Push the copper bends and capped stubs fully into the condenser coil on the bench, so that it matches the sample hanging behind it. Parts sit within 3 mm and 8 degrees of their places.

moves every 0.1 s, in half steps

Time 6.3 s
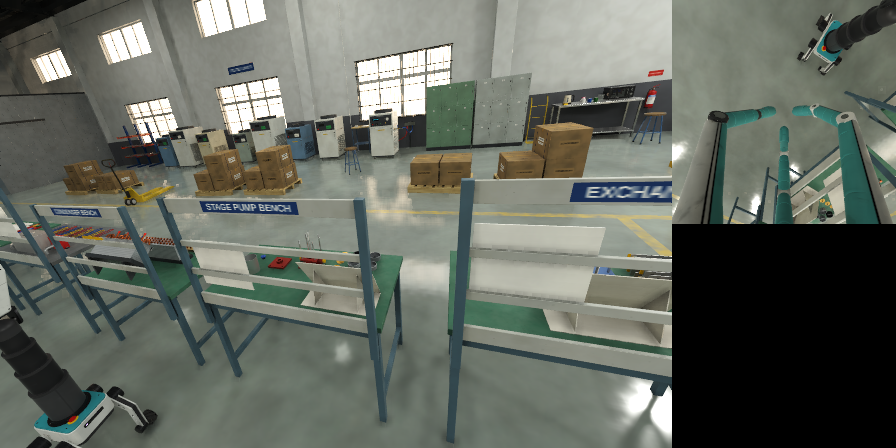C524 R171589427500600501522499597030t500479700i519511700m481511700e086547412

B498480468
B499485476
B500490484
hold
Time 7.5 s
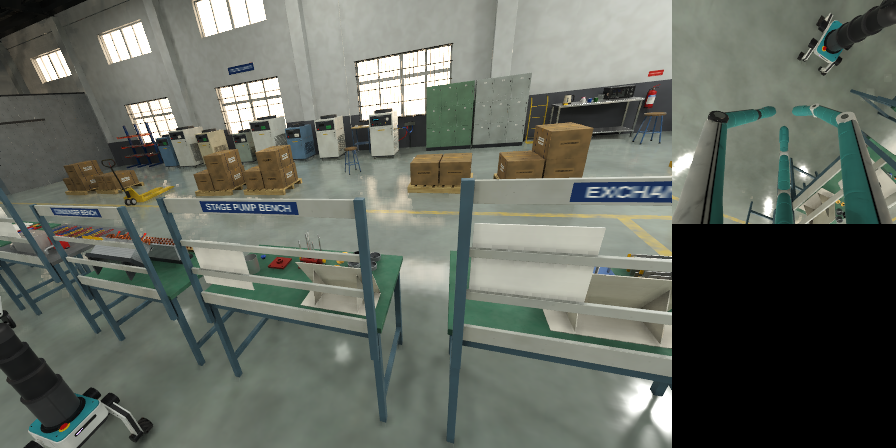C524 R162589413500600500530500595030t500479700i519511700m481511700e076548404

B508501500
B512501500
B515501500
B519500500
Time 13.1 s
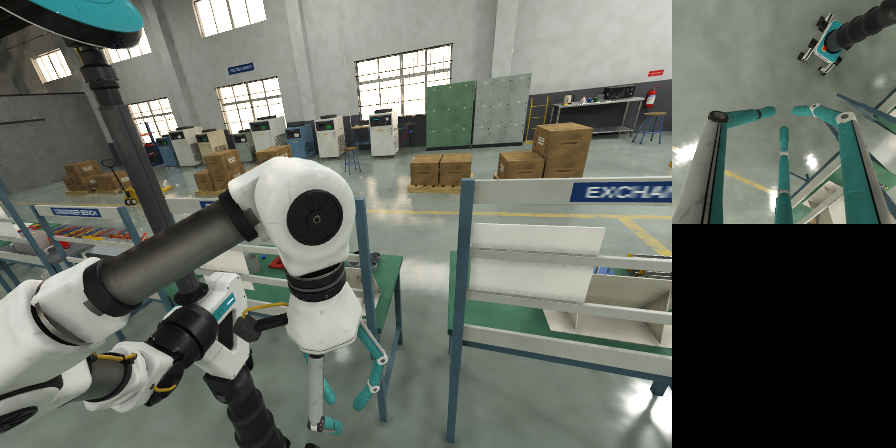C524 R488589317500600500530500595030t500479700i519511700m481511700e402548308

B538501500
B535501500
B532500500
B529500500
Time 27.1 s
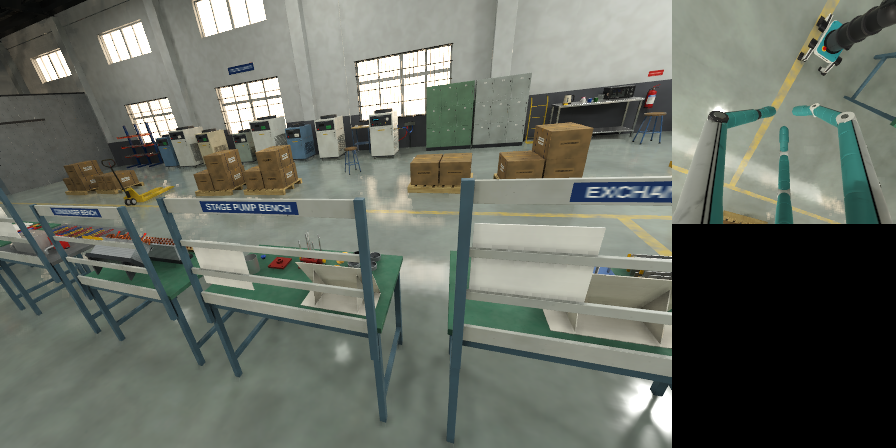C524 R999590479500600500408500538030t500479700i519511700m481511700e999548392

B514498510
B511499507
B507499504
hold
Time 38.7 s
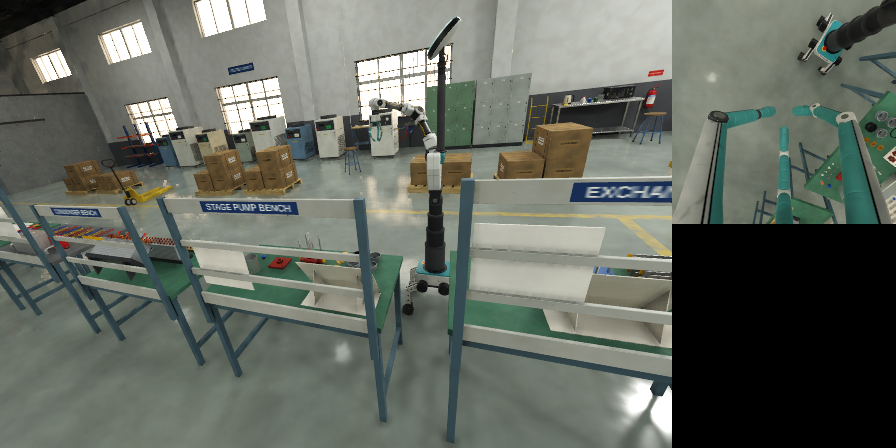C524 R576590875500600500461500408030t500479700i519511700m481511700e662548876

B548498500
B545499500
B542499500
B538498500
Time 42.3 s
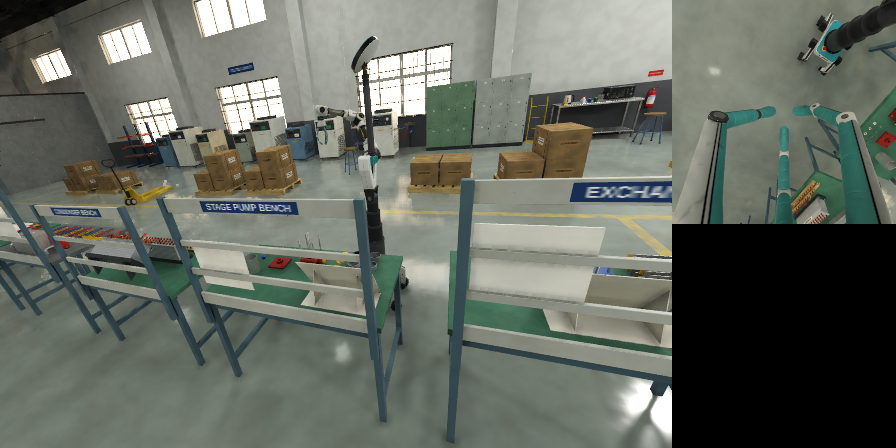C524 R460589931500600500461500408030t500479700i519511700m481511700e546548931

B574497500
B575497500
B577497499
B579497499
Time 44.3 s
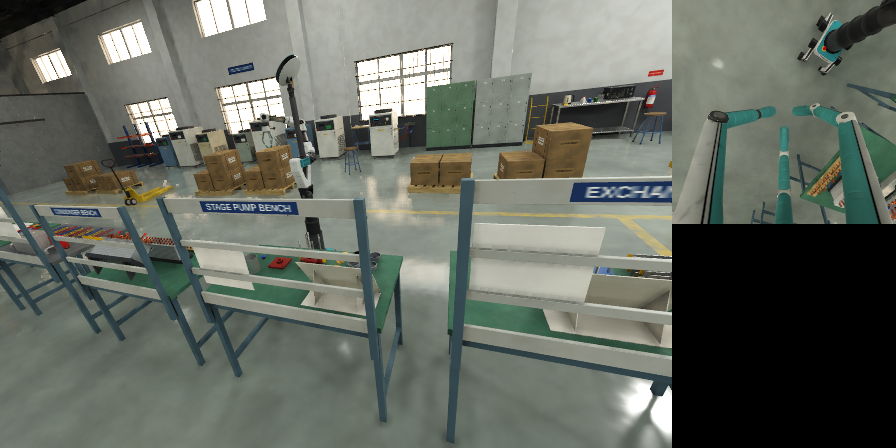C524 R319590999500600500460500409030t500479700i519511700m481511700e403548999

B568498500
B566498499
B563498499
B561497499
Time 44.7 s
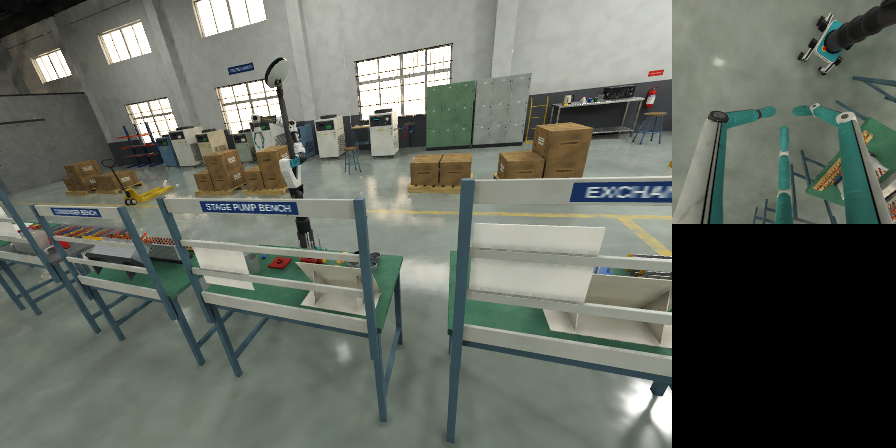C524 R292589999500600500459500409030t500479700i519511700m481511700e378548999

B558498500
B555498500
B552498499
B549498499
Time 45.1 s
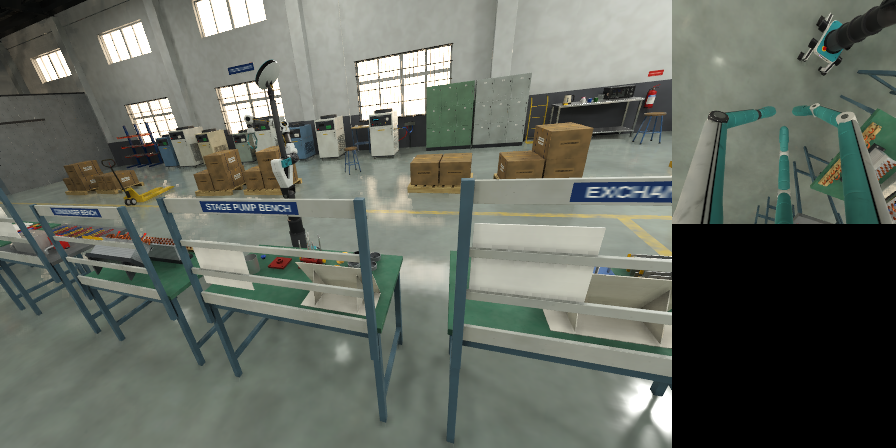C524 R272590999500600500459500409030t500479700i519511700m481511700e358548999

B545498500
B542498500
B539498499
B535499499
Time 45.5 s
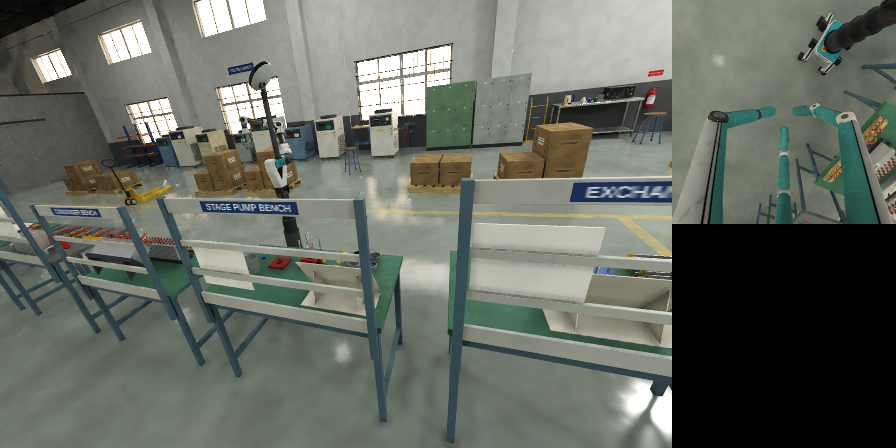C524 R256589999500600500459500409030t500479700i519511700m481511700e342548999

B531499500
B527499500
B524499500
B520499500
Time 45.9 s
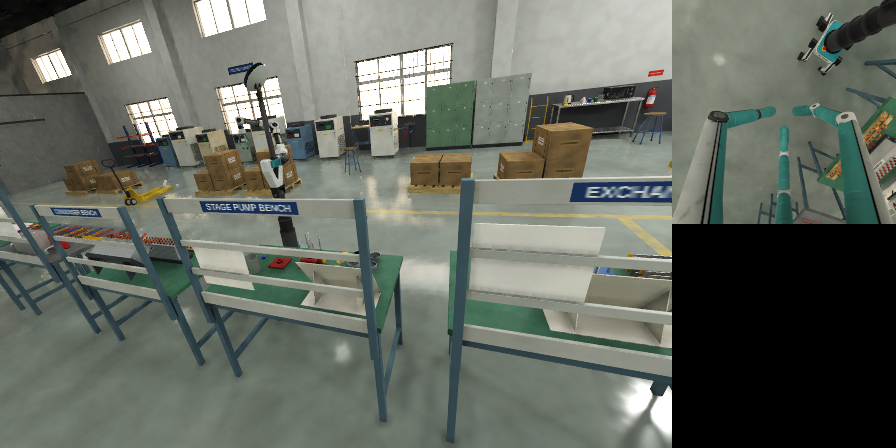C524 R246589999500600500459500409030t500479700i519511700m481511700e332548999

B516500500
B512500500
B508500500
hold
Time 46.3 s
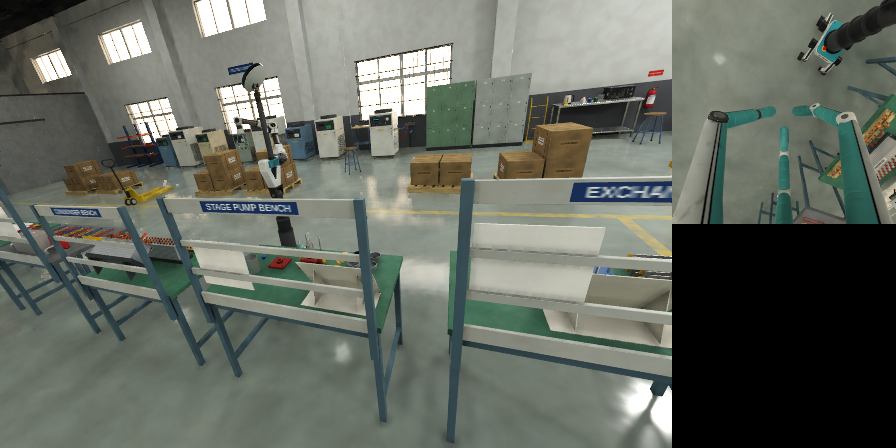C524 R241589999500600500459500409030t500479700i519511700m481511700e327548999

hold
hold
B501500501
B503499504
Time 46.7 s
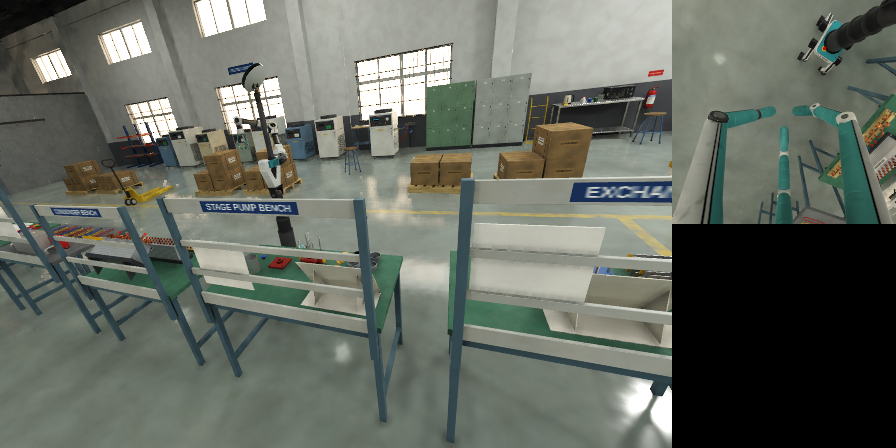C524 R241589999500600500459500409030t500479700i519511700m481511700e327548999

B507498510
B511496518
B517494525
B521492532
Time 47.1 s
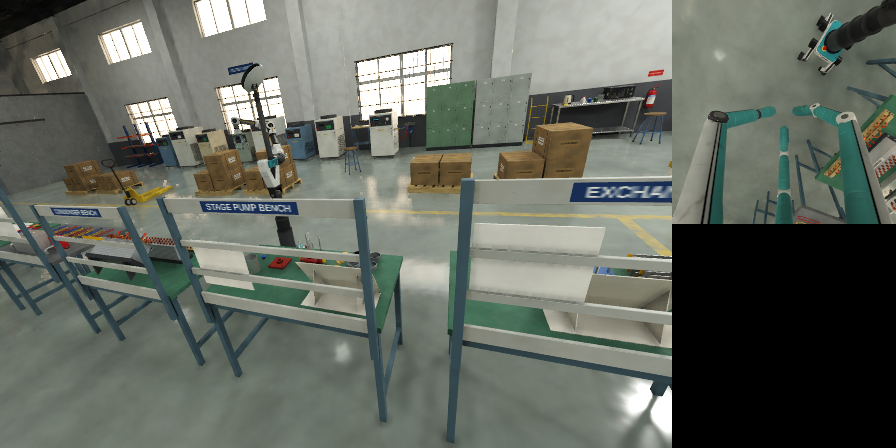C524 R232589999500600500463500407030t500479700i519511700m481511700e318548999

B526491538
B530490545
B535489551
B538489557
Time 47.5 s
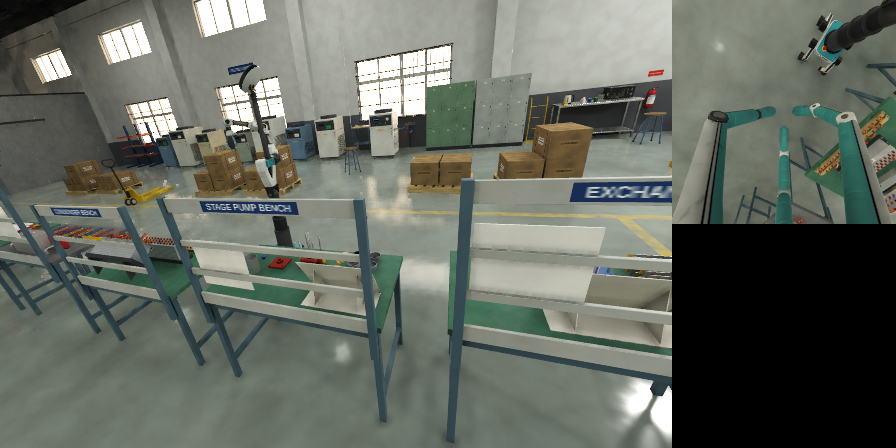C524 R210589999500600500475500403030t500479700i519511700m481511700e295548999

B542488562
B545487567
B549486572
B552485576
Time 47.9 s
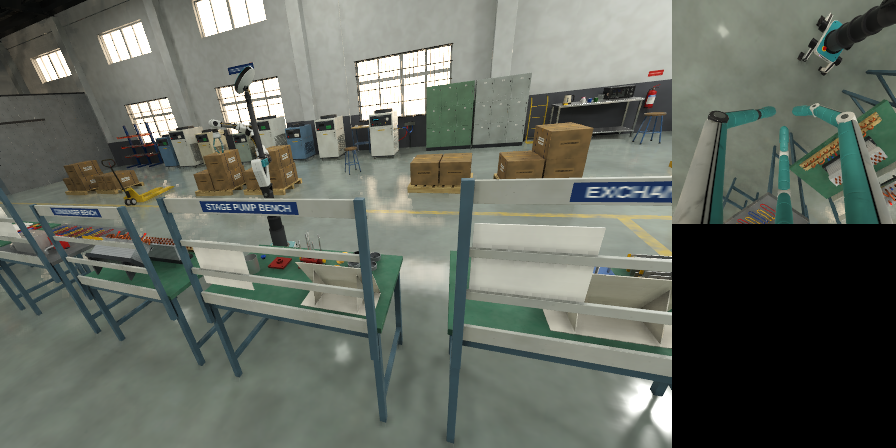C524 R178589999500600500494500400030t500479700i519511700m481511700e259548999

B554484580
B556484583
B558484586
B559484588
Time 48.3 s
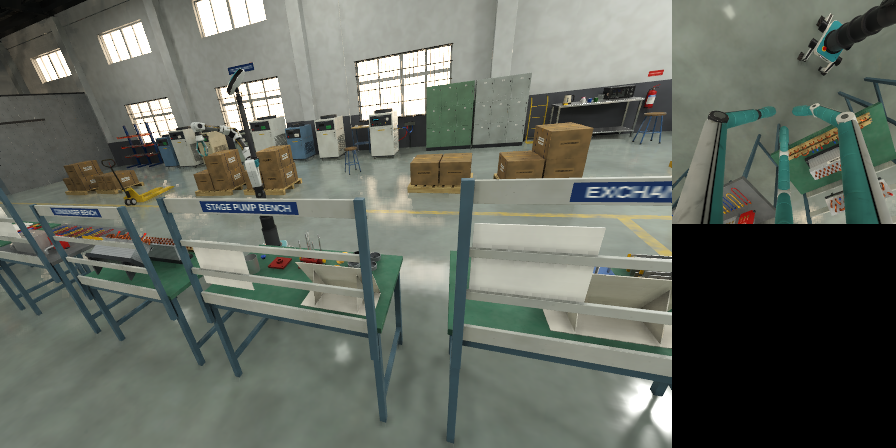C524 R141589998500600500517500401030t500479700i519511700m481511700e213548999

B560484589
B561483590
B561483590
B561483590
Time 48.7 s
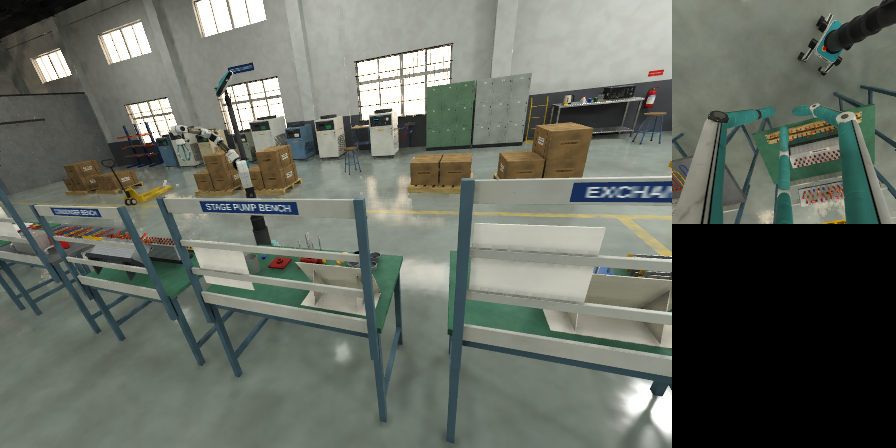C524 R109589964500600500541500409030t500479700i519511700m481511700e167547999

B561484589
B560484588
B558484586
B556484584
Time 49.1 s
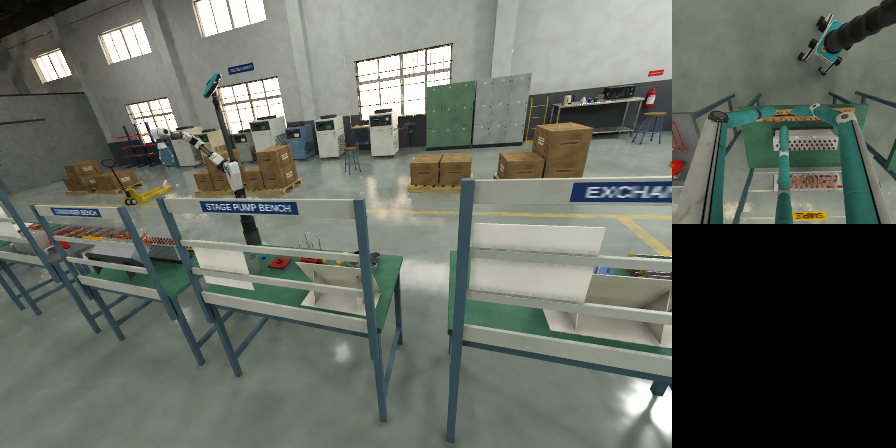C524 R086590923500600500563500422030t500479700i519511700m481511700e127547999

B554484581
B552485577
B549486573
B546487569
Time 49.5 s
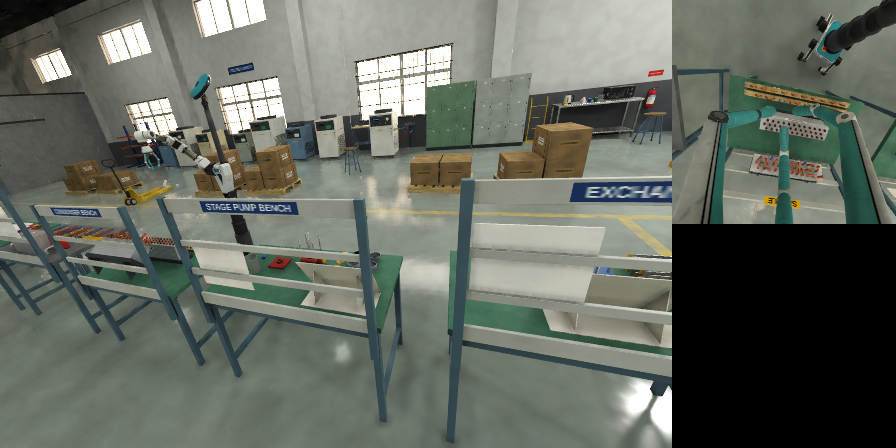C524 R076590884500600500578500438030t500479700i519511700m481511700e099547966

B543487564
B539488558
B535489552
B531490547
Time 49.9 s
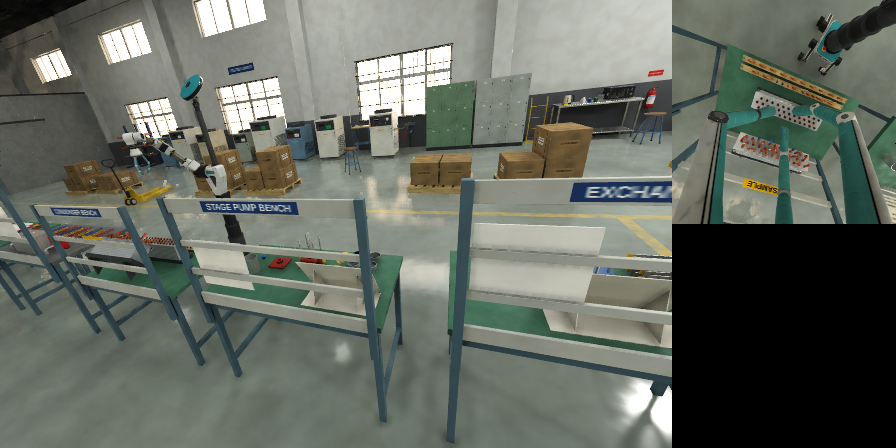C524 R074590852500600500588500452030t500479700i519511700m481511700e082547938

B527491541
B523493534
B518494527
B513495520
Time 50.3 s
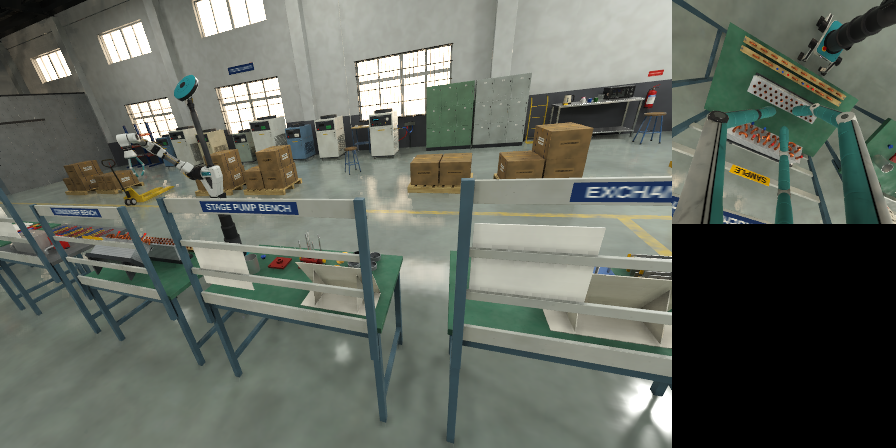C524 R075590833500600500592500461030t500479700i519511700m481511700e074548920

B508497513
hold
hold
hold
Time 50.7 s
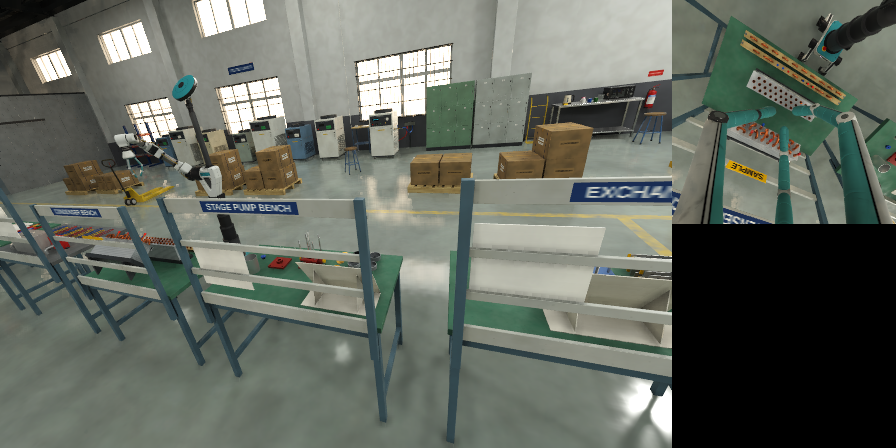C524 R076589829500600500593500464030t500479700i519511700m481511700e073548916

hold
hold
hold
R500498504
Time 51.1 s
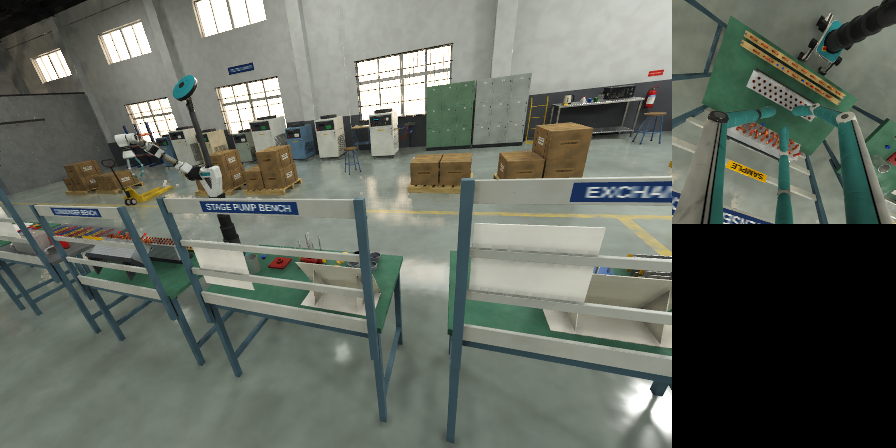C524 R076589829500600500593500464030t500479700i519511700m481511700e073548916

R493496510499504502500
R484494517499508502500
R468494527497514501500e489502530
R454494539497520501500e486502542
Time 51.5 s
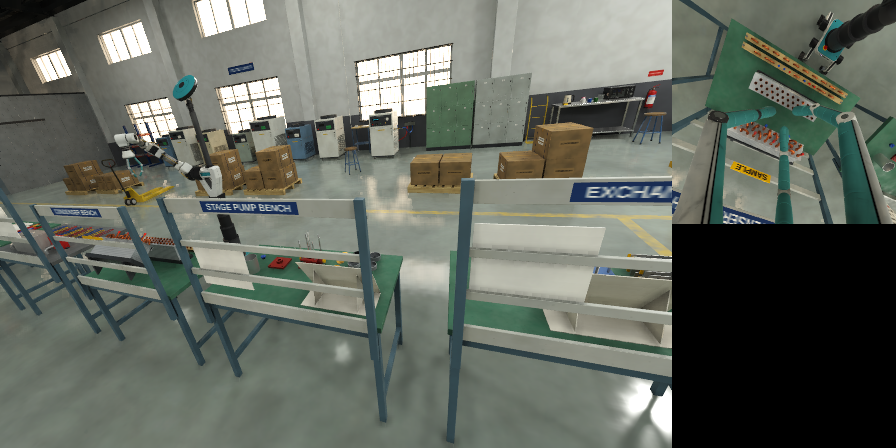C524 R073589831500600500592500460030t500479700i519511700m481511700e072548918

R440496550496526500500e484504556
R428496562495532502500e480508565
R417502572496536500500e477514575
R408506584494540499500e476518583
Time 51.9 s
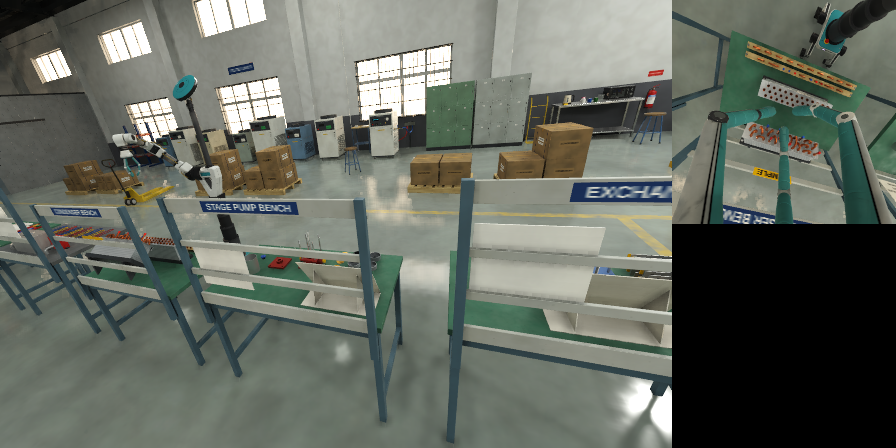C524 R062589840499600497584499446030t500479700i519511700m481511700e069548928

R402516596495544496500e472526593
R401526605494546495500e471532599
R402540612495548491500e469542602
R405554615494550489500e469552604
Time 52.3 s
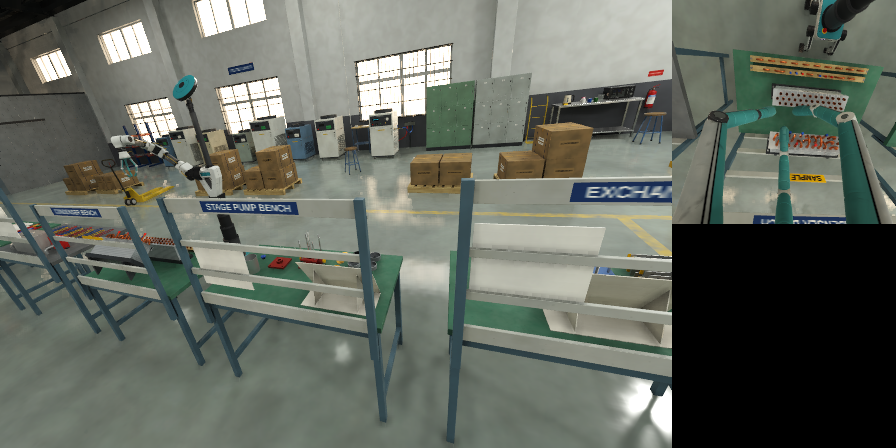C524 R045593856501600493567494426030t500479700i519511700m481511700e065553944

R411570616496550485500e467564603
R420586611497550481500e464574600
R434604604499548478500e463586593
R448620591499544473500e462596584
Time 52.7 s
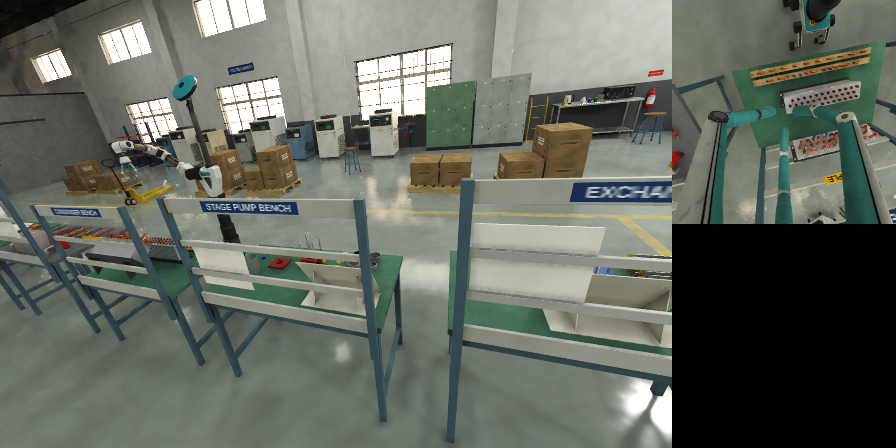C524 R030606874509599489543486411030t500479700i519511700m481511700e060564961

R461636577501542472500e463606573
R473648560504540471500e462612560
R482660540507538475500e463612545
R485668524509538480500e465610530
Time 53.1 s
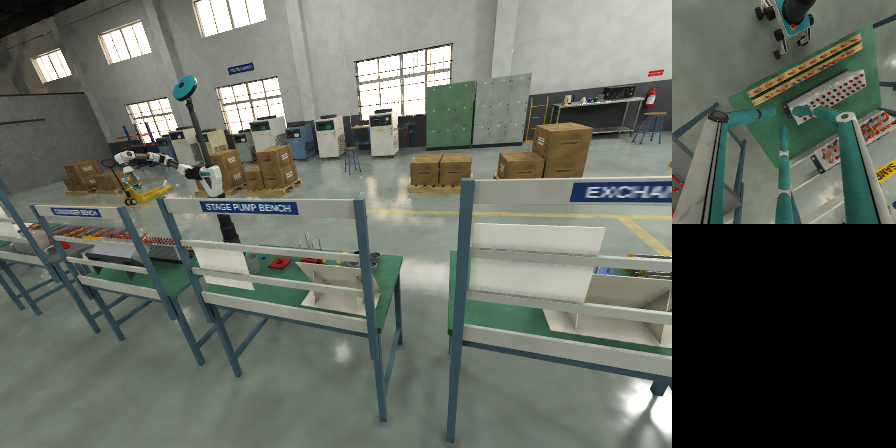C524 R025630885523596486518482403030t500479700i519511700m481511700e054581973

R480672511513540486500e468600517
R473674506516540494500e471594507
R468674503519540502500e473584497
R466672502520538509500e478576495
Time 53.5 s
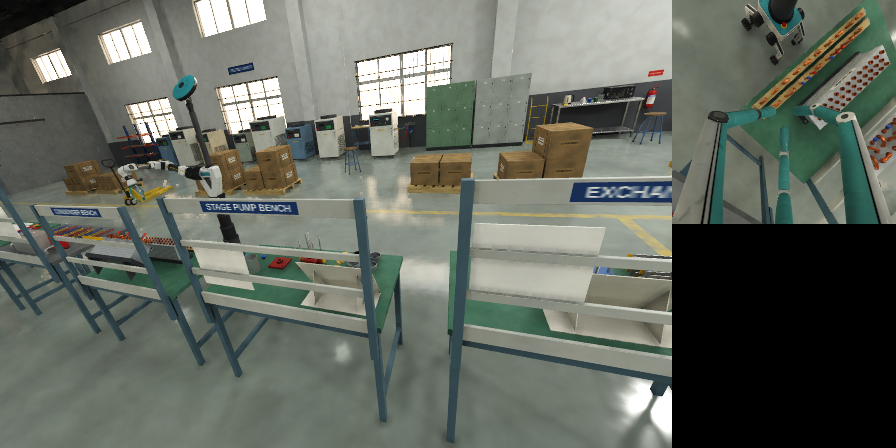C524 R021659887526596488494489401030t500479700i519511700m481511700e049597975

R469666501518536514500e482566492
R474658499517532516500e483562488
R484648497514528517500e484558486
R491636496514524517500e486550483
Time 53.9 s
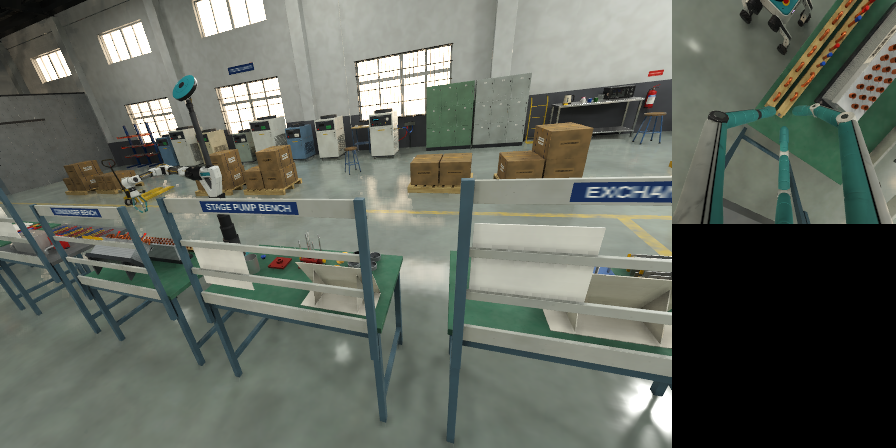C524 R015686887517598494476498403030t500479700i519511700m481511700e046608973

R499624493511518516500e487544481
R504612491509514515500e488540482
R509600489507510514500e489538484
R512588488505508513500e490534483
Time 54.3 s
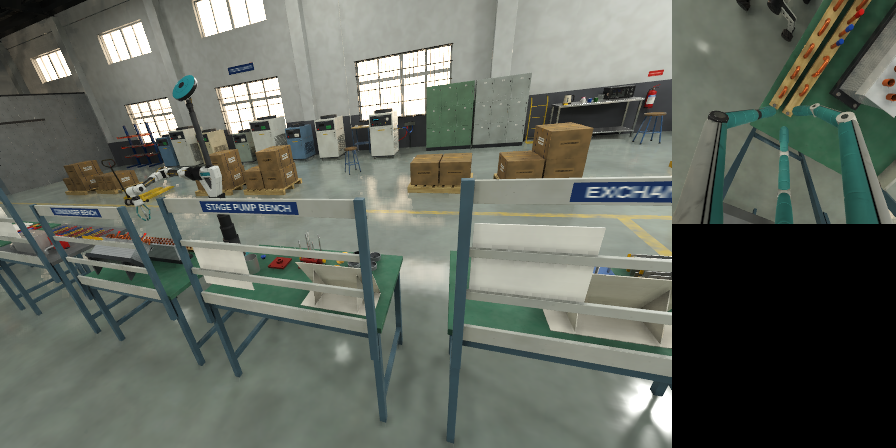C524 R014704886510600498467501405030t500479700i519511700m481511700e044615970

R516576488503506512500e490528483
R516566488502506510500e494524484
R516554489500504509500e493518486
R515544491501502507500e497516488
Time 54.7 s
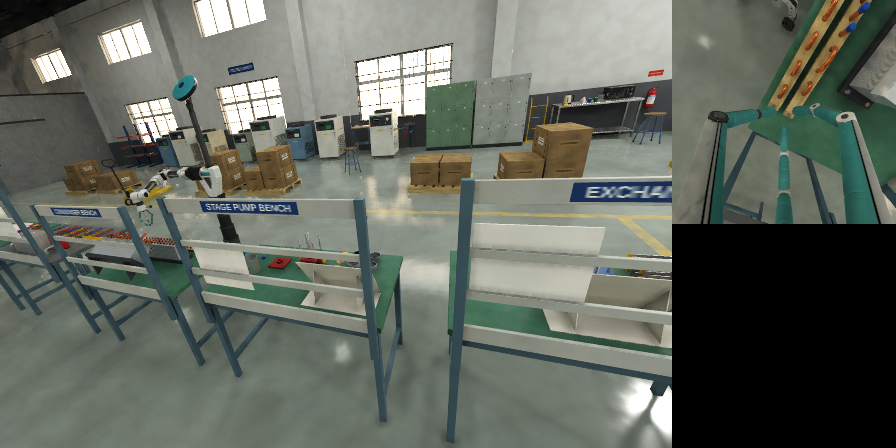C524 R015719884503600500463501407030t500479700i519511700m481511700e043619967

R514532493e498512490
R511522496500500504500e499510493
Re500506496
R504502500
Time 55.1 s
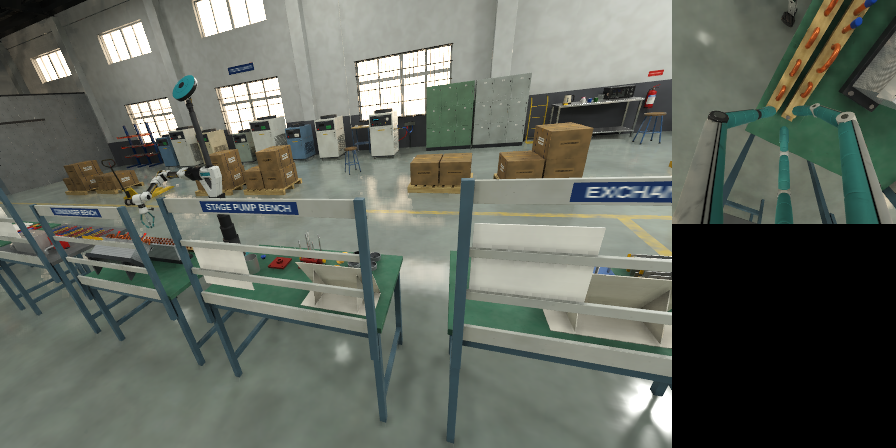C524 R017724882500600500463500407030t500479700i519511700m481511700e042620966

hold
hold
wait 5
R503508499t500496500i503502500m497502500
R503524499t500495500i504502500m496502500
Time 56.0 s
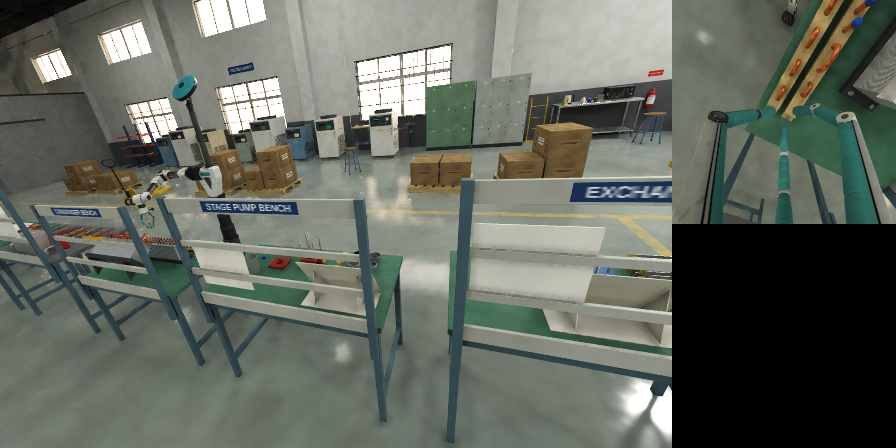C524 R017724882500600500463500407030t500479700i519511700m481511700e042620966

R503554499
R502580501
R502598501
R502606501
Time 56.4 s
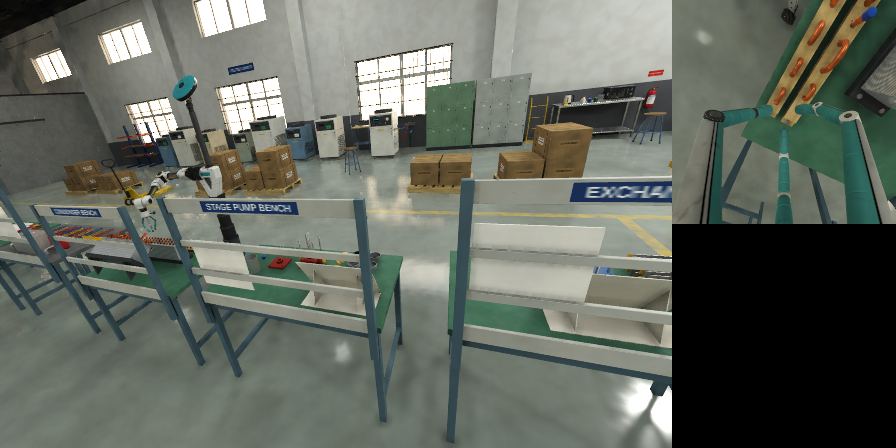C524 R017735882500600501463501407039t500474700i522513700m478513700e041625963

R503604499e493540466
R503598499e494536464
R502576501
R504552502
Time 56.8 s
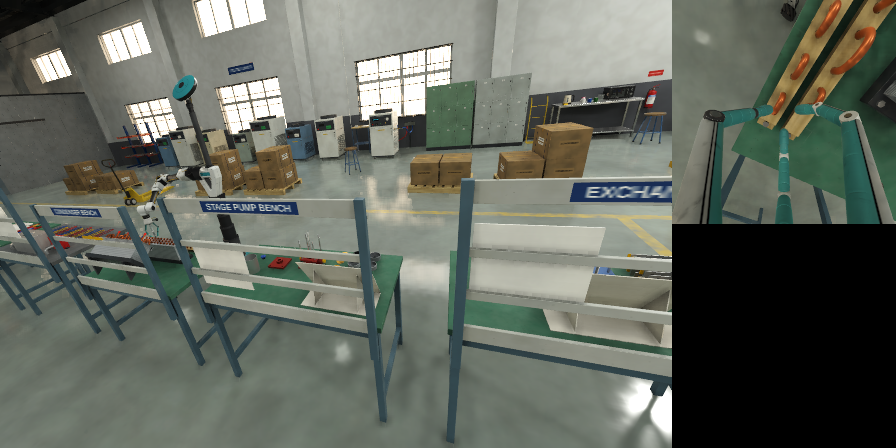C524 R017752882500600501463501407039t500474700i522513700m478513700e040631957

R504528502
hold
R502504501
hold
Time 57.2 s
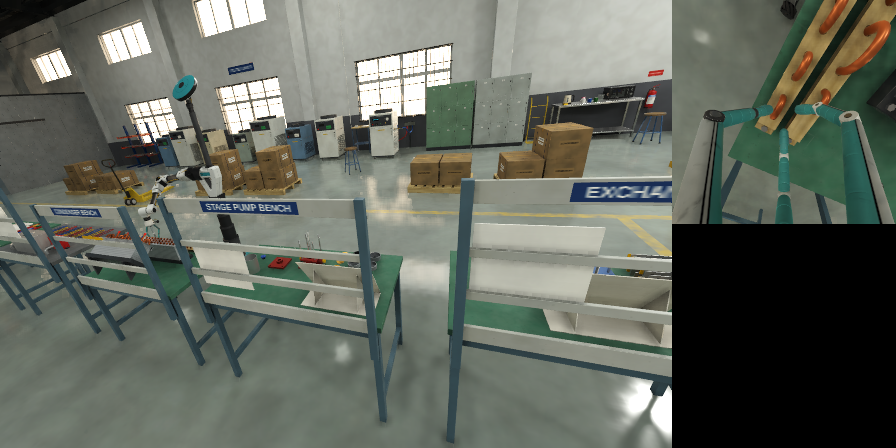C524 R017756882500600500463500407039t500474700i522513700m478513700e040632956

hold
hold
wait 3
R504504502500502500500
R504512502
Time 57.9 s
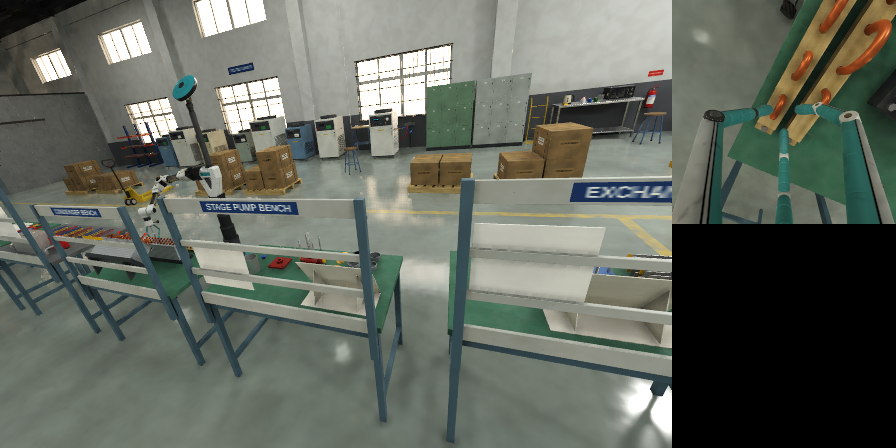C524 R017757882500600500463500407039t500474700i522513700m478513700e040632956

R504518502
R504516502
R504510502
R504504502
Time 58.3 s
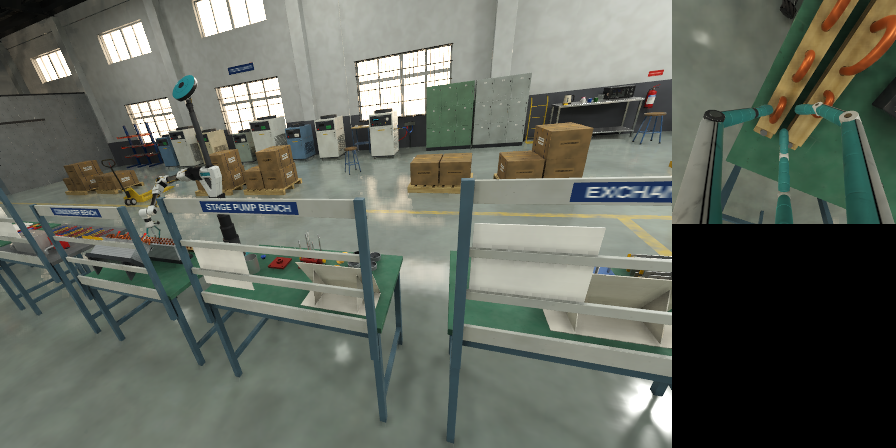C524 R017760882500600500462500407039t500474700i522513700m478513700e040634955

hold
R502500501
R502498501t500504500i497498500m503498500
Rt500506500i495497500m505497500
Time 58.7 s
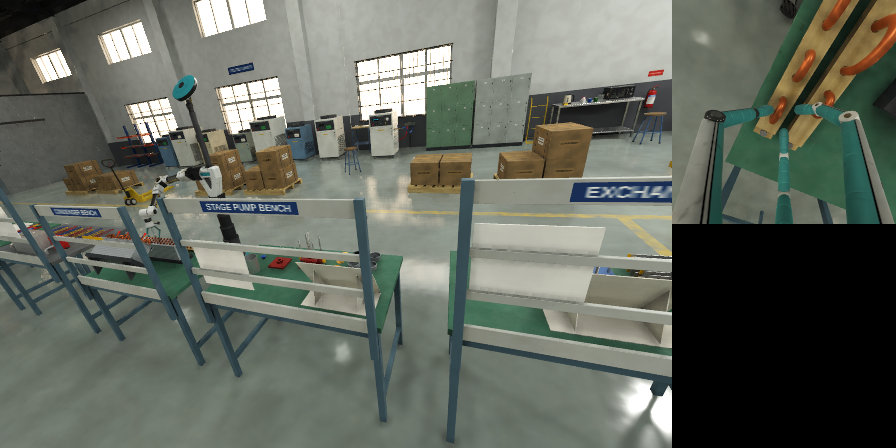C524 R017760882500600500462500407035t500476700i521512700m479512700e040634954

Rt500506500i495497500m505497500
Rt500506500i495497500m505497500
Rt500506500i495497500m505497500
Rt500506500i495497500m505497500
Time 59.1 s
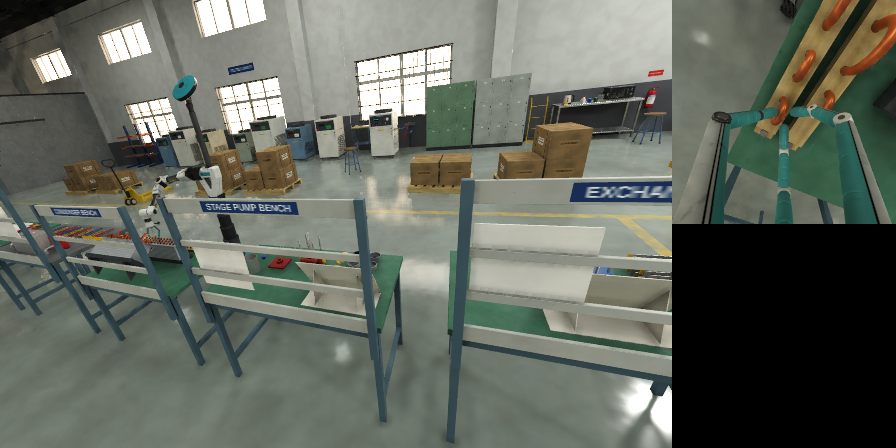C524 R017760882500600500462500407020t500483700i514508700m486508700e040634955

Rt500500499i495497500m505497500
Ri495497500m505497500
Ri495497500m505497500
Ri495497500m505497500
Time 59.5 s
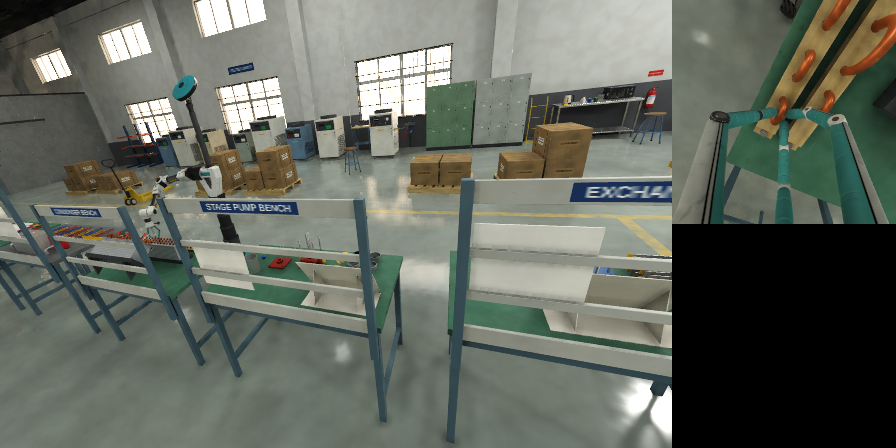C524 R017760882500600500462500407013t500481699i508505700m491505700e040634954

Ri495497500m505497500
Ri498499499m502499499
Rt500503499i498499498m502498498
R506498507
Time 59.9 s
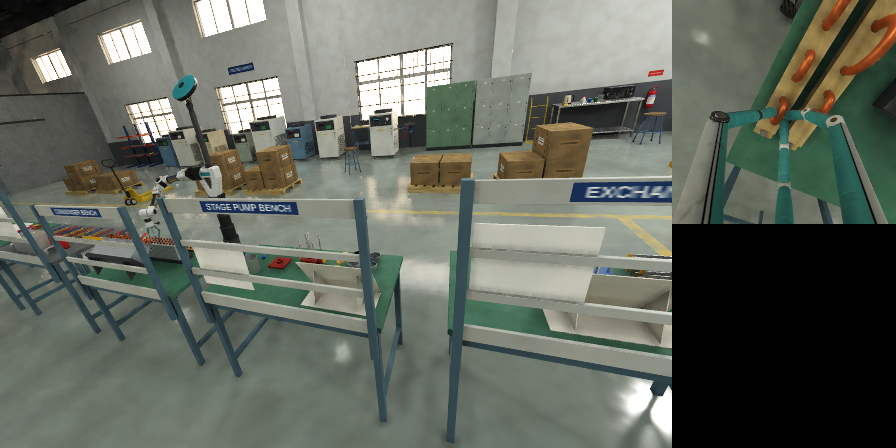C524 R017760882500600500462500407010t500481699i506504699m494504700e040634954

R508496512i499498499m501498499
R507486514t500502500i500498500
R507470510
R505446504
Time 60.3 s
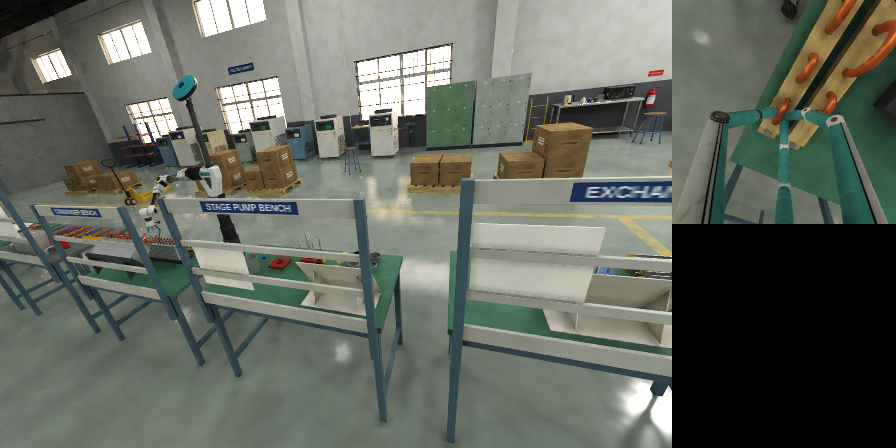C524 R017758884500600500462500407010t500481700i506504699m494504699e040633956

R504422500
R503396493
R507382485500498500500
R509382471500486500500
